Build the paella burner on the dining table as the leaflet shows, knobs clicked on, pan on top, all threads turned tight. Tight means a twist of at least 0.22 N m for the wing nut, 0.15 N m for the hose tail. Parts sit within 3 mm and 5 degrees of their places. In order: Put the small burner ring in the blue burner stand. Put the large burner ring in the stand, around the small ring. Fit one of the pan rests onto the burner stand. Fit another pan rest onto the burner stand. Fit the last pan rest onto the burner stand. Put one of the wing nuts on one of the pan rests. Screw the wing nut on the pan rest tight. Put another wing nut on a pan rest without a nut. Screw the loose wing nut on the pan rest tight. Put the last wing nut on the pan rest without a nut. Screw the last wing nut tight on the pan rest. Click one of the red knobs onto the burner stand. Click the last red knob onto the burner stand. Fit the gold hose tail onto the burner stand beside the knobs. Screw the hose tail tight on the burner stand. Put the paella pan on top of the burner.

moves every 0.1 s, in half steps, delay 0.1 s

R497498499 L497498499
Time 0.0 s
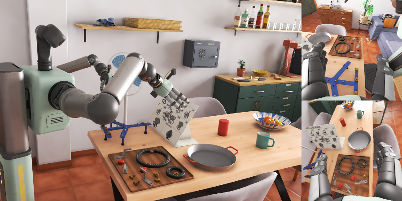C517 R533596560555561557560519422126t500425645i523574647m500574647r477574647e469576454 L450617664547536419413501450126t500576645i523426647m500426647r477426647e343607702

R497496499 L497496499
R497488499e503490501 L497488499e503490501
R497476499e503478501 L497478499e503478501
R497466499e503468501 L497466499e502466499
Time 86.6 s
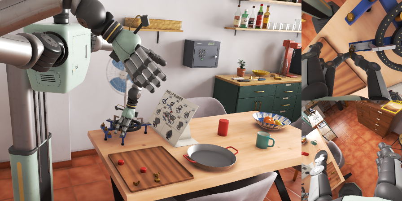C517 R511542438579561502488519403126t500425645i523574647m500574647r477574647e391523407 L471673639478597494533513594000t500505643i523422645m500492646r477417643e455552687

hold
hold
L498498501
hold
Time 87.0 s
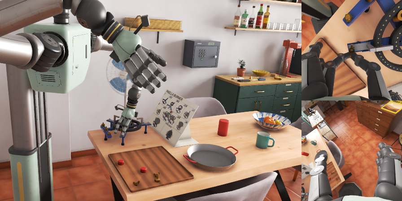C517 R511542438579561502488519403126t500425645i523574647m500574647r477574647e391523407 L471673640478597494533513593000t500505643i523422645m500492646r477417643e454552687

L499500503
L500502504497500499500
L500504504
L500504504
L500504500
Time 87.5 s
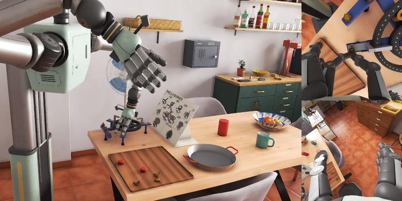C517 R511542438579561502488519403126t500425645i523574647m500574647r477574647e391523407 L471674640479597493533514593000t500505643i523422645m500492646r477417643e453552687

L500504500
L500504500
L498504501t500470479m500549454
L498504501
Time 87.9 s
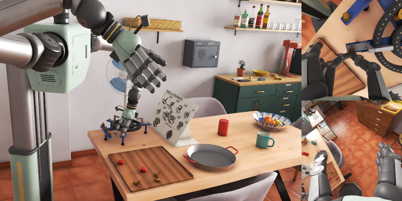C517 R511542438579561502488519403126t500425645i523574647m500574647r477574647e391523407 L471675640479597493533514593000t500505643i523422645m500492646r477417643e454553687

L498504501
L498504501
L498504501
L498504501
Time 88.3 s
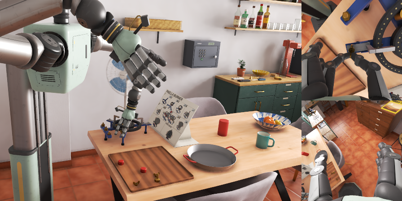C517 R511542438579561502488519403126t500425645i523574647m500574647r477574647e391523407 L471676640479597493533514593000t500505643i523422645m500492646r477417643e454553687

hold
hold
L498498501
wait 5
Lt500479488m500538473r500496498
L498496501t500495498m500511496r500499499
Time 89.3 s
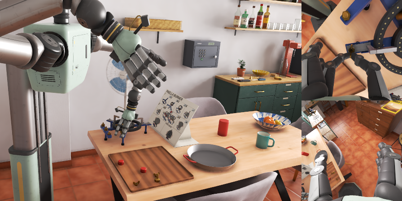C517 R511542438579561502488519403126t500425645i523574647m500574647r477574647e391523407 L471677640479597493533514593000t500505643i523422645m500492646r477417643e454553686

Lt500501500m500500501r500501500
Lm500499500r500501501
Lt500500499
L498496501t500500499m500500499
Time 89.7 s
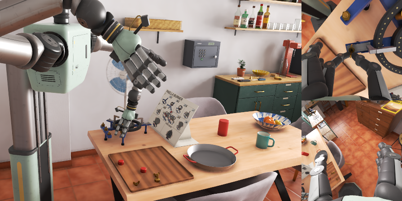C517 R511542438579561502488519403126t500425645i523574647m500574647r477574647e391523407 L471676640479597493533514593001t500508644i523422645m500489647r477416643e454553686

L498476501502498499500t500504500i500496498m500498499r500498499
L496458500507496495500t500509500i500488494m500494499r500491494
L493466498515490490500t500509501i500483490r500488492
L489484498524484484500i500484490m500497500r500492494
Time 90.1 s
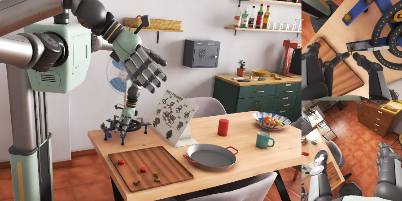C517 R511542438579561502488519403126t500425645i523574647m500574647r477574647e391523407 L471670640483598498530507595012t500514644i523411640m500485646r477410639e451551688

L487496499527480481500i500488491r500489491
L487500499527480481500i500492494
L486502497526480479500i500495496r500491493
L487502499524476478500r500493494
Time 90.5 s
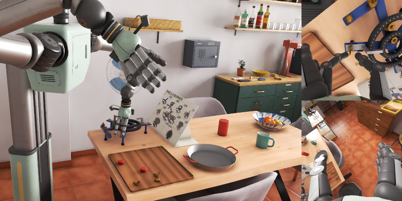C517 R511542438579561502488519403126t500425645i523574647m500574647r477574647e391523407 L469670640495599514517487598015t500517645i523399631m500484646r477404634e454553687

L491502499514448480500i500499499r500496496
L497500499503418480500r500498498e510506494
L498500501500406478500
L498500501500402477500
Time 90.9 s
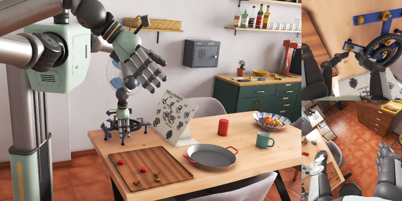C517 R511542437579561502488519403126t500425645i523574647m500574647r477574647e391523407 L468670640501597523469479593015t500517645i523399630m500484646r477398630e458556684

L498500501498402477500i500498498r500499499
L498498501498402477500e497500503
L498498501498402477500
L498498501498404477500
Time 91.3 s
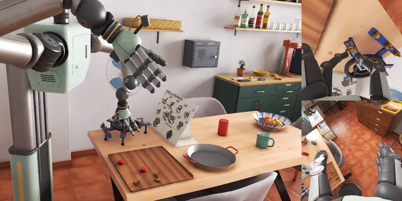C517 R511542438579561502488519403126t500425645i523574647m500574647r477574647e391523407 L468670640501597523412490546015t500517645i523399631m500484646r477398629e458557684

L496500501498404477500
L496500501498408479500e502500499
L498500501499434485500
L500498500499466492500
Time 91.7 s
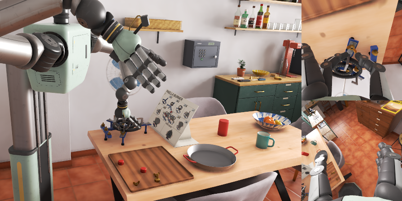C517 R511542438579561502488519403126t500425645i523574647m500574647r477574647e391523407 L468670640501597522403506477015t500517645i523399631m500484646r477397629e457558684

L498498501500478494500
L499500498500482494500e488514502
L497500499500482496500e472530506
L496500501499486498500e462536506
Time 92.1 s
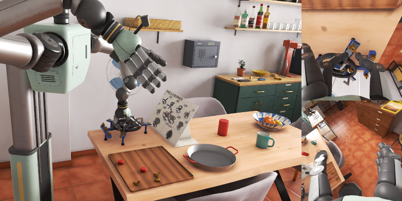C517 R511542437579561502488519403126t500425645i523574647m500574647r477574647e391523407 L468670640501597523408510462015t500517645i523399631m500484646r477397629e454561685

L497500503e464528507
L499498503499498498500e480514503
L501498502
hold
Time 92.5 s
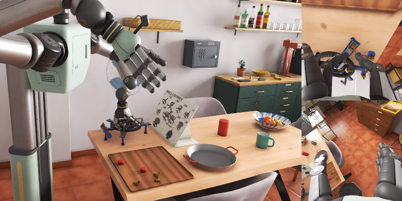C517 R511542438579561502488519403126t500425645i523574647m500574647r477574647e391523407 L468670640501598522410510459015t500517645i523399631m500484646r477397629e449564686

hold
hold
hold
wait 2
L497500499
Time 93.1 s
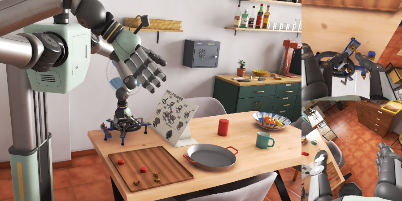C517 R511542438579561502488519403126t500425645i523574647m500574647r477574647e391523407 L468671640501598522409510459015t500517645i523399631m500484646r477397629e449564686

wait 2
L500502496500498500500e485528495
L500506496501494497500e468548495
L495508504501492497500e455548496
L498506505501492497500e459542494
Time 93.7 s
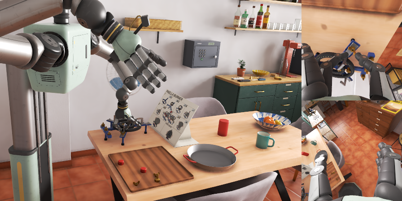C517 R511542437579561502488519403126t500425645i523574647m500574647r477574647e391523407 L468671639501597522410511457015t500517645i523399631m500484646r477397629e445570686

L497506503501492497500e465538492
L497508503501490497500e467536491
L498514505500486496500e462536491
L500512504500490496500e472526494
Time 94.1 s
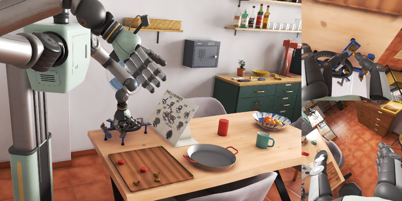C517 R511542438579561502488519403126t500425645i523574647m500574647r477574647e391523407 L468673640501597523414513450015t500517645i523399631m500484646r477397629e435580684

hold
hold
L498500501
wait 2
L497500499501510502500
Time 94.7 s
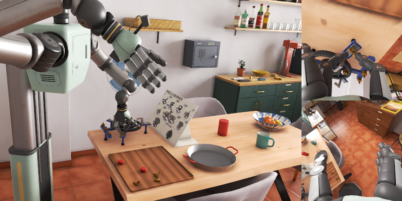C517 R511542438579561502488519403126t500425645i523574647m500574647r477574647e391523407 L468675641502597523416514448015t500517645i523399631m500484646r477397629e433581684

L499502498502524506500e515494501
L499504498502532506500e520488501
L499504498501534508500e520486503
L499502498501558515500e532476505
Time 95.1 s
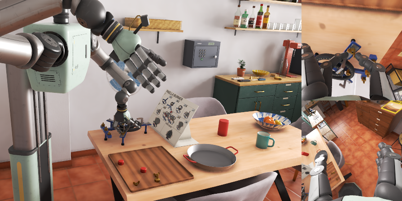C517 R511542438579561502488519403126t500425645i523574647m500574647r477574647e391523407 L468675640502597524409512461015t500518645i523399631m500484646r477397629e436580684

L500500500503586520500e532472505
L498498501503600525500
L498498501503600525500m500500501
L498500501504602526500t500499500
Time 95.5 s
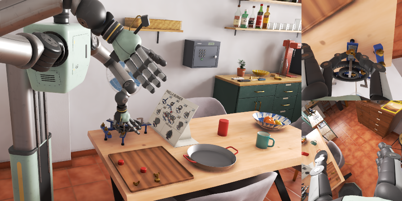C517 R511542437579561502488519403126t500425645i523574647m500574647r477574647e391523407 L468676640502597524403496526017t500519645i523399631m500484646r477397629e441575685

L498498501504604526500
L498498501502604527500
L498500501503602525500t500498500
L498500501503602525500
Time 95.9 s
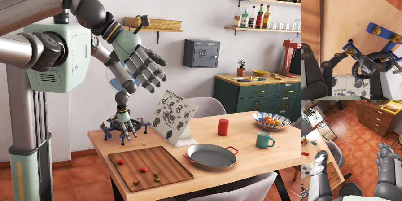C517 R511542438579561502488519403126t500425645i523574647m500574647r477574647e391523407 L468676640502597524452480585018t500519645i523399631m500483647r477397629e442574685

L498498501503602525500t500498499m500502499
L498500501504602526500
L498500501504602526500t500498499
L498498501503602525500t500498499
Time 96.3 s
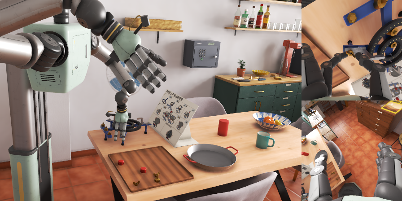C517 R511542438579561502488519403126t500425645i523574647m500574647r477574647e391523407 L468676640502597524519476595017t500518645i523399631m500483647r477397629e442574685

L498498501503604525500
L498500501503602525500
L498500501504602526500m500502499
L498500501504602526500
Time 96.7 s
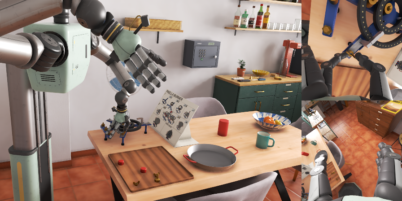C517 R511542438579561502488519403126t500425645i523574647m500574647r477574647e391523407 L468676640503597524583485554016t500517645i523399631m500484647r477397629e443573685

L497500499503602525500
L497500499503604525500
L498498501504602526500t500499500
L498498501504602526500e513494499
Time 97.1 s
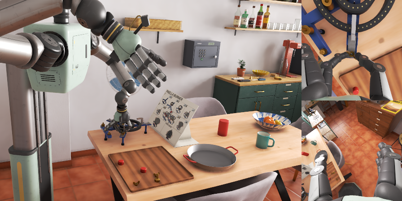C517 R511542438579561502488519403126t500425645i523574647m500574647r477574647e391523407 L468676640503597524598503479015t500517644i523399631m500484646r477397629e444572685

L497498499503598525500t500501501m500499500
L498484501501550513500t500502500m500498500
L498468501499492498500t500502500m500498500
L498474501498440484500t500502500m500498500
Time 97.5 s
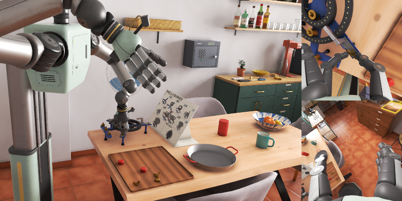C517 R511542438579561502488519403126t500425645i523574647m500574647r477574647e391523407 L468673640502597524568516429018t500519645i523399631m500483646r477397629e445570685

L498490501498408477500
L496498501497396475500
L498500501496394474500
L498500501498394473500
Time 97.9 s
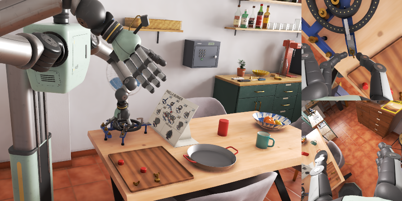C517 R511542438579561502488519403126t500425645i523574647m500574647r477574647e391523407 L468671640502597524599501488020t500520645i523399631m500482646r477397629e445570686

L498500501498394473500
L500500500496392474500
L498498501496394474500
L498498501496394474500
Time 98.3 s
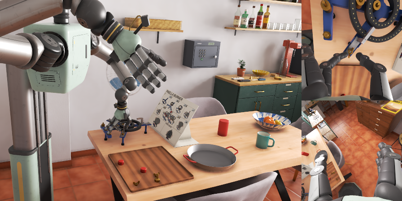C517 R511542438579561502488519403126t500425645i523574647m500574647r477574647e391523407 L468671640502597524576483563020t500520645i523399631m500482646r477397629e444571685

L498500501496394474500t500498500i500498498m500501500e507492502
L498500501496396474500t500497499m500503499
L500498500496394474500t500490497i500501500m500514495r500504503
L498498501496394474500t500499500i500498498m500501500r500500501
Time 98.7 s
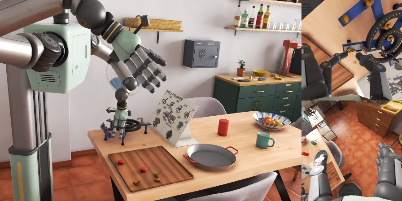C517 R511542438579561502488519403126t500425645i523574647m500574647r477574647e391523407 L468671640502597524503476597017t500518645i523400631m500484646r477398629e444571686

L498500501496394474500t500494498i500498498m500507498r500501501
L498500501496394474500t500503501i500497498m500495502r500498499
L498500501497400475500m500496502
L498516501499448487500i500496496e506504498
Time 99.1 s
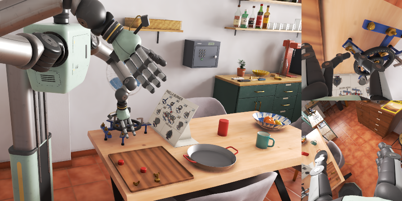C517 R511542438579561502488519403126t500425645i523574647m500574647r477574647e391523407 L468671640502597524435483575007t500514643i523401633m500489644r477398630e444571686

L498532501501508502500e505508496
L500524500501558515500
L498508501502592523500
L498500501503606525500
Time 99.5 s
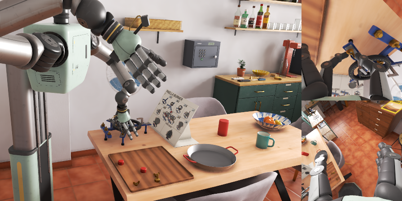C517 R511542438579561502488519403126t500425645i523574647m500574647r477574647e391523407 L468676640502597524440482578015t500518645i523398629m500484647r477397629e444572685

L498500501504608526500
L498500501504606526500
L498500501504606526500
L498500501504608526500
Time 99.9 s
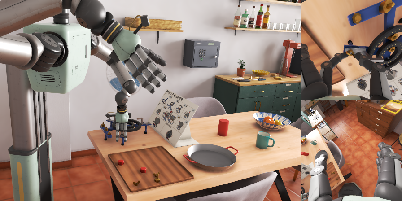C517 R511542438579561502488519403126t500425645i523574647m500574647r477574647e391523407 L468676640502597524519476595016t500518645i523397629m500484647r477397629e445572685

L498500501503602525500t500500501
L498498501502568516500
L498498501500526506500
Lt500499500
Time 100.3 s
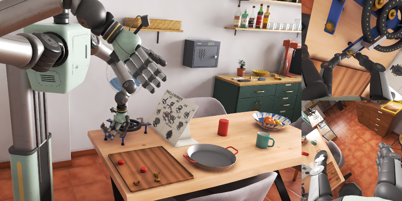C517 R511542438579561502488519403126t500425645i523574647m500574647r477574647e391523407 L468676640503597524571481568017t500518645i523397629m500484647r477397629e445571685

hold
L498500501501504502500
L498500501502540510500
L500500500502582521500
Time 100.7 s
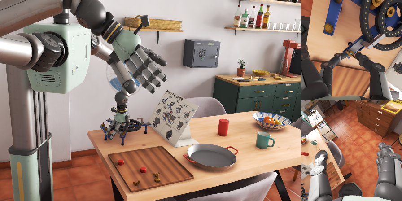C517 R511542438579561502488519403126t500425645i523574647m500574647r477574647e391523407 L468676640502597524576482563017t500518646i523397629m500483647r477397629e445571685

L498500501503602525500t500498499
L498500501504606526500
L497498499504606526500m500501499e510494498
L497498499504608526500
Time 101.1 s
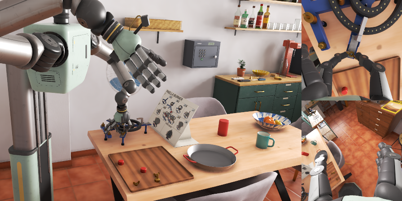C517 R511542438579561502488519403126t500425645i523574647m500574647r477574647e391523407 L468676640502597524600497503016t500518645i523397629m500483647r477397629e446571685

L498500501504606526500m500501499
L498498501503600525500t500501499m500499500
L498482501501552513500t500502499m500498500
L498468501499494498500t500503499
